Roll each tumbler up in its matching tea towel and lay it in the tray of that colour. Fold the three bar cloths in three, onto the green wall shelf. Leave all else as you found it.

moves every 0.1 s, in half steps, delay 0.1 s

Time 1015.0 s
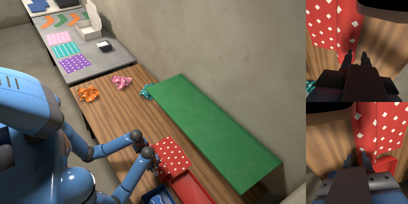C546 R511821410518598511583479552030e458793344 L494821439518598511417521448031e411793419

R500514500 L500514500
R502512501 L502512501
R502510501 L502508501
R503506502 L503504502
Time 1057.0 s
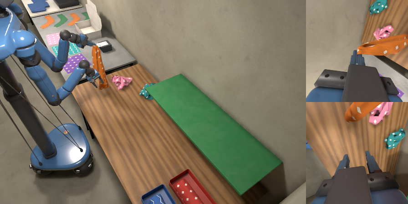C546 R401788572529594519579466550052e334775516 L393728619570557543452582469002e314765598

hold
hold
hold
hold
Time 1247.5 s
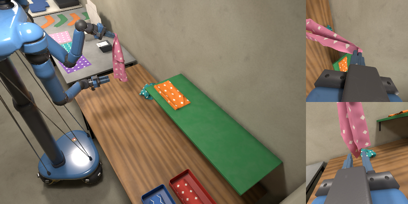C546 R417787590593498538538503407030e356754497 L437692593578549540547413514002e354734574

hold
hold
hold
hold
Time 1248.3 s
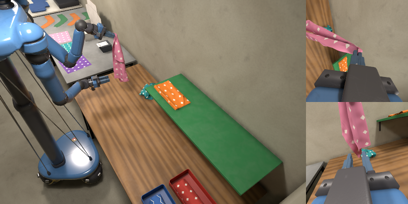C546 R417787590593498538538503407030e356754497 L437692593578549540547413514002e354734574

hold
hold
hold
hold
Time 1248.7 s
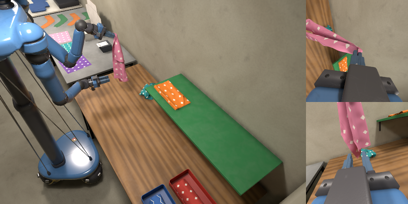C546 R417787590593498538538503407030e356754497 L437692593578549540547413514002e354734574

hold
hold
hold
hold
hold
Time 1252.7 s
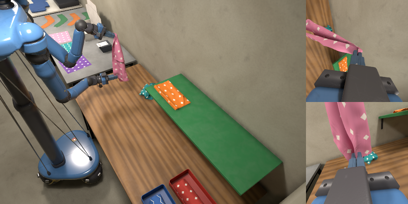C546 R434785595592505538538503407006e359753502 L437692593578549540547413514002e354734574

R511486483487494499500 L494506510492496497500
R517482473477490500500 L491514514489494498500
R521478466472488499500 L488518516487492499500
R523476463472486499500 L487520518484492499500
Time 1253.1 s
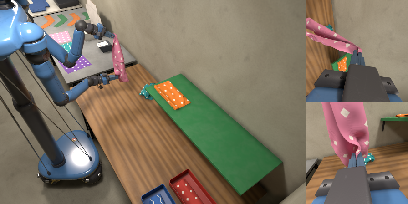C546 R436782591590510542543490410006e357754495 L436695595577550539546414521002e353735575

R523476463471486498500 L487522520484492499500
R522478462471486498500 L487526520484492499500
R523478460471486498500 L486528519484492499500
R524478461471486498500 L486532519484496499500
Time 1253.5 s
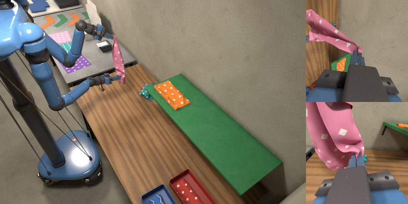C546 R442777582585519549553472420006e354754486 L433700600575555538544417534002e350737578

R524480461468488499500 L486536519483500501500
R524482461468488499500 L486538519483502501500
R526484459469486500500 L486540519485502502500
R527484458469486500500 L486540519486500500500
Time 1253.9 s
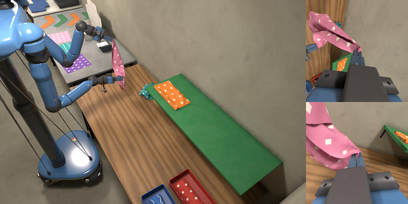C546 R447773573580530551560454434006e350754482 L430708604574559531544422545002e345741583

R525486457468486499500 L485542517486500500500
R526486455468486499500 L486542515486502500500
R528486456469488500500 L488542516486502500500
R529486457469488500500 L489544514485500502500
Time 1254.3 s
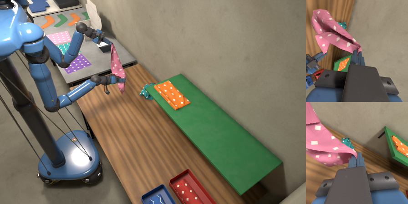C546 R453769563575542551565441453006e348753482 L427718608574563523545427552002e337745586

R528488456469486500500 L490544512485500502500
R527488458469486500500 L491546511485502502500
R524488461469488500500 L492546509485504502500
R522488462469486500500 L491546506485504502500
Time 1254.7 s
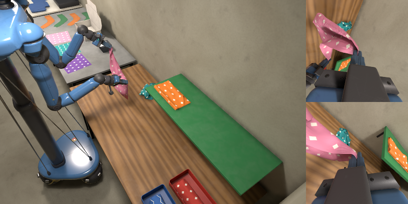C546 R459766554570553548569433474006e351754486 L425728611574566515547435560002e330748588

R521488463471484501500 L491546506486504503500
R520490468472484504500 L493546507486506503500
R518490471473482505500 L494546506486506503500
R518490471473480505500 L494546506486506503500
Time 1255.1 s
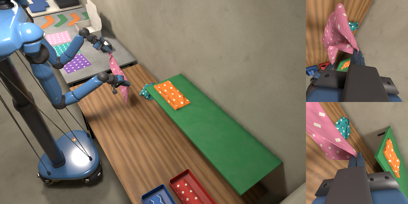C546 R464764547563564543572431498006e357754489 L423738612573569504550443565002e324750589

R518490471473480505500 L495548504486506503500
R516490475475482506500 L495548504486506503500
R515492476474482507500 L495546504486504503500
R515492476474480507500 L494546501486504503500
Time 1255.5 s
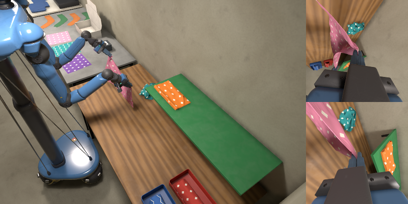C546 R467762541554574539573435522006e366753493 L422749613571570494554451568002e320751589

R514490478475482506500 L496546500488506504500
R511492483481486504500 L498536499491504504500
R506496490486490503500 L500522500492502502500
R503498495493494500500 L498510499
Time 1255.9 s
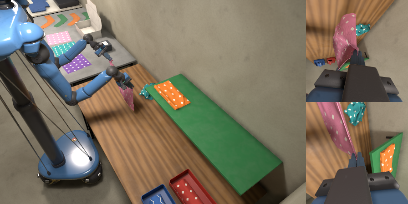C546 R470761537547583532572444541006e376751495 L422758613569571486558458570002e317751589

hold
R498498499500500500500
hold
L500500500
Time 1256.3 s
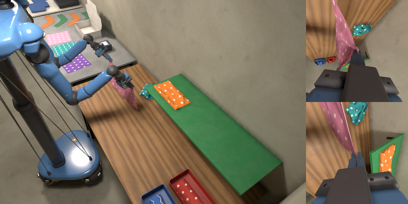C546 R470760536546583531571445543006e377751496 L422759613569571485558459570002e317751589

R500500500
hold
hold
hold
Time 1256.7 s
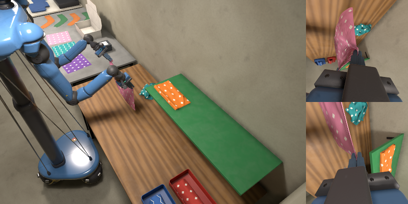C546 R470760536546583531571445543006e377751496 L422759613569571485558459570002e317751589

hold
hold
hold
hold
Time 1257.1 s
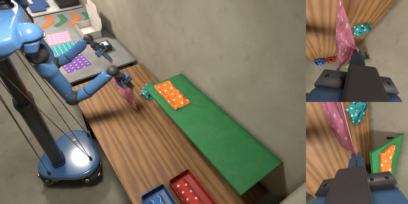C546 R470760536546583531571444543006e377751496 L422759613569571485558459570002e317751589

hold
hold
hold
hold
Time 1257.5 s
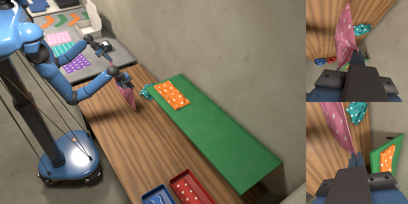C546 R470760536546583531571445543006e377751496 L422759613569571485558459570002e317751589

hold
hold
hold
hold
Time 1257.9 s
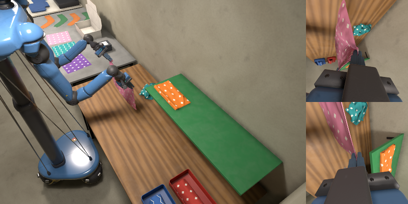C546 R470760536546583531571445543006e377751496 L422759613569571485558459570002e317751589

hold
hold
hold
hold
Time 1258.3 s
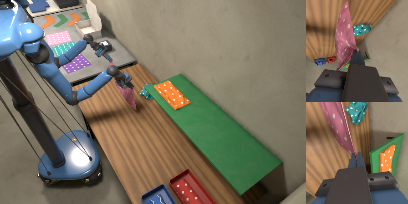C546 R470760536546583531571445543006e377751496 L422759613569571485558459570002e317751589

hold
hold
hold
hold
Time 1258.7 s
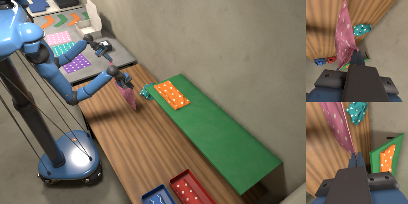C546 R470760536546583531571445543006e377751496 L422759613569571485558459570002e317751589

hold
hold
hold
hold
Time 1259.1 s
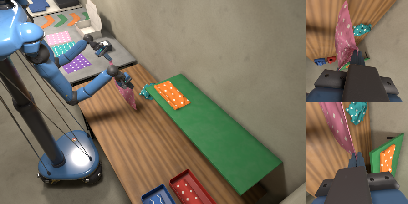C546 R470760536546583531571445543006e377751496 L422759613569571485558459570002e317751589

hold
R507512504499500502500 L506512506
R514528509495500504500 L511528512499502502500
R516546512494500506500 L515544514
R516556512493500507500 L515556514499502502500
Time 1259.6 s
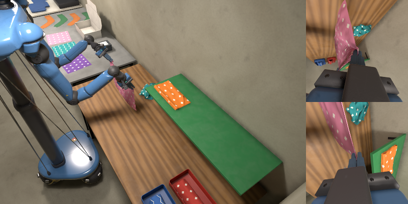C546 R471763537545584530572446544006e378751496 L423762614568571484559459570002e318751590

R511560509493500507500 L510562511500502504500
R505558503493500507500 L506562506500502504500
R497552498495500504500 L499554502499502502500
R492544495496500502500 L490546496499502502500
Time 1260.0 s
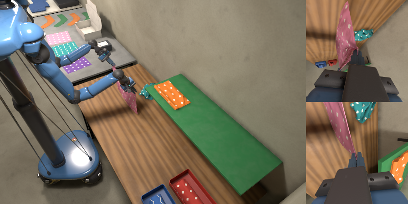C546 R474777539540588525575453547006e380750498 L426775616566573482561461569002e318751590

R481536488496500502500 L482538491498502503500
R473530483495500504500 L475532484497502505500
R464522478495500504500 L466524479497504505500
R459516474493500503500 L461516476497504505500
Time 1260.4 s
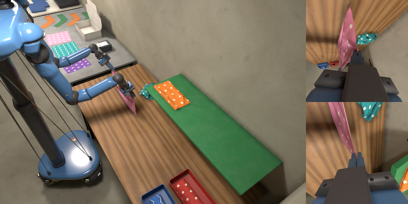C546 R471785537538590523576456548006e376751496 L423784614565574480563464569002e315752589

R459514474493500503500 L458514476497504505500
R459516474492500505500 L459516474497504505500
R456524472492500505500 L456524472497504505500
R454534471492500505500 L453532470497504505500
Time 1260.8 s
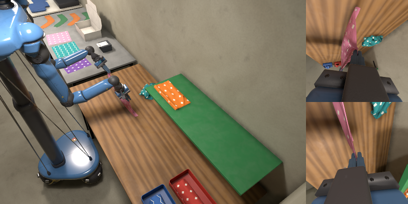C546 R462789531535592518577461550006e368753493 L414788609561575476566468568002e308753585

R454538471491500504500 L454538471497504505500
R454540471491500504500 L456542472496506507500
R456542472491502504500 L456544472496506507500
R458544473491502504500 L455544474497504505500
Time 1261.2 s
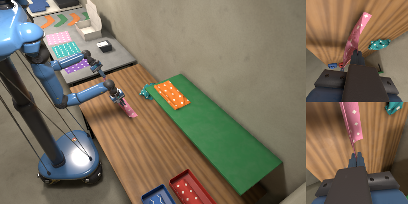C546 R451797525532594512578466552006e359754490 L404796603557577472569472566002e300754581

R458544473491500504500 L455544474497504505500
R458544473492500505500 L456544472496506507500
R458546473490502505500 L458544473497506508500
R459546472490502505500 L458546473497504508500
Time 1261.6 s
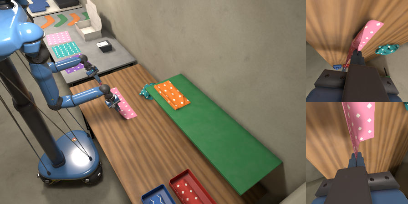C546 R442807519530595506579472554006e351754486 L394806597553579468573477564002e293754577

R458546473491502504500 L458546473496504507500
R458544473491502504500 L458546473496506507500
R458542473491500504500 L458544473497506505500
R456542472491500504500 L456542472497504505500
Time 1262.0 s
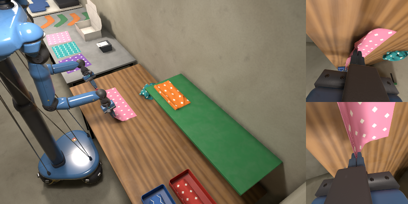C546 R433817513526596498581479554006e344753484 L385816591548580464576482562002e288753574

R456538472491502504500 L456538472496504507500
R459534474491502504500 L458534473496504507500
R459530474491502504500 L458530476497506505500
R459528474492502502500 L457530475497506505500
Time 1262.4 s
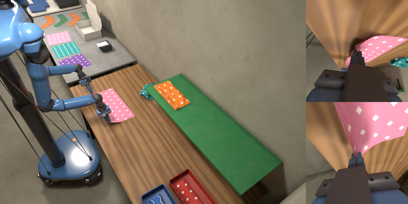C546 R423826507524597491582485555006e338752481 L375825585543581461579487560002e283752572

R459528474492502502500 L459528474497504505500
R461526476493500503500 L459526474497504505500
R467520477493500503500 L468520480
R477512483 L478512486498502503500
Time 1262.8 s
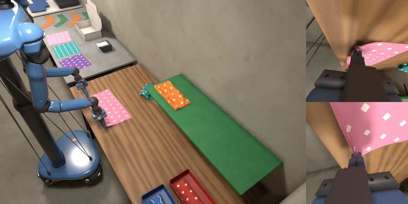C546 R414832502522596485583490555006e333751478 L366831579539582457581491557002e279751569

R490506494497502501500 L488506493
hold
hold
hold
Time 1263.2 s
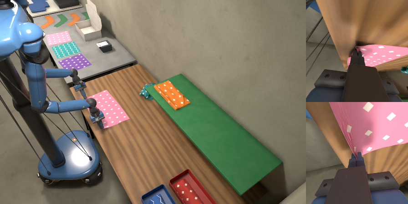C546 R411834500521596483583491555006e332750477 L363833577538582456582493557002e278751569

hold
hold
hold
hold
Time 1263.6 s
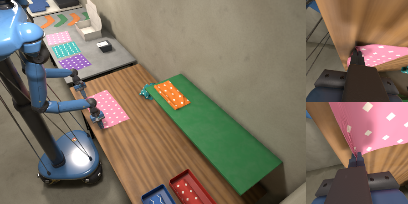C546 R411834500521596483583492555006e332750477 L363833578537582456582493557002e278751569

hold
hold
hold
hold
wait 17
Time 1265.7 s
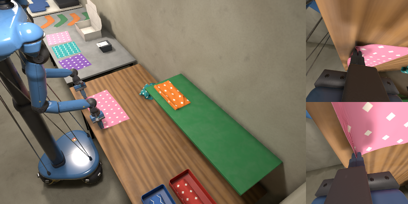C546 R412834500521596483583492555004e332750477 L363833578537582456582493557002e278751569

hold
hold
hold
hold
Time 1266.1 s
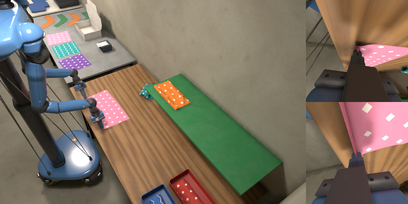C546 R412834500521596483583492555004e332750477 L363833578538582456582493557002e278751569

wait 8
R498500496500500500514
R495500492500500500529
R492498486
R493494481500500500531
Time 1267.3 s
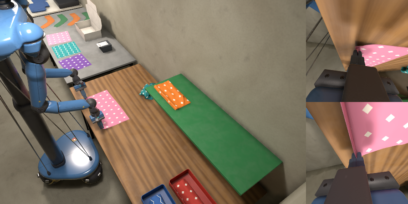C546 R411834499521596483583492555004e331750477 L363833578538582456582493557002e278751569

R494484480500498500500
R496474483502498501511
R500462486502496504500
R499454487502494504500
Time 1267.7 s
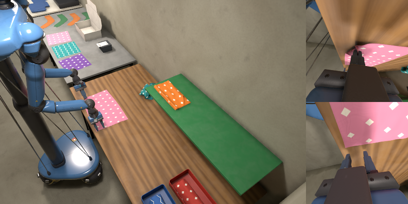C546 R410831495521596484583491555040e327749477 L363833578537582456582493557002e278751569

R502458501502484504500
R504464519501474506500
R508470543500468507500
R513476565503466507500
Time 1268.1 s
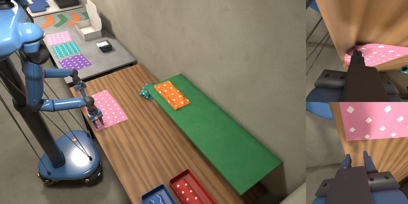C546 R410821496519597488576493565040e325748478 L363833578537582456582493557002e278751569

R517480582503466507500
R516484588501468506500
R515488592501470506500
R513490596503470507500
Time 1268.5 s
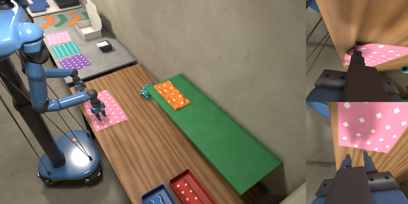C546 R413817512517598493557496582040e334751476 L363833578537582456582493557002e278751569

R509492595503470507500
R507494594503468507500
R504496588501468506500
R501498585501468503500
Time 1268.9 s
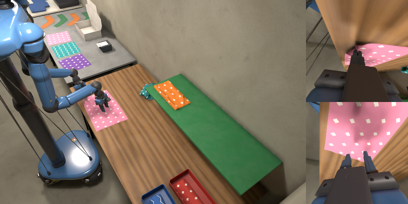C546 R416815533514599498536497593040e348753482 L363833578537582456582493557002e278751569

R497502583502466501500
R497506583502466501500
R495510584500466500500
R493512586500466500500
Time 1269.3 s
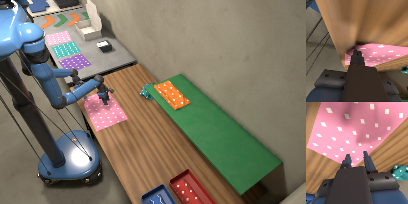C546 R416816552512599501512497599040e357754490 L363833578537582456582493557002e278751569

R493514586500466500500
R489514585500466500500
R485516585502466501500
R481520583502466501500
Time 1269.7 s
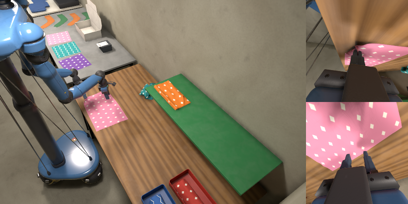C546 R414819571512599504485498599040e364752502 L363833578537582456582493557002e278751569

R476522579500466500500
R474522576500466500500
R473522570500470500500
R473524561500476500500
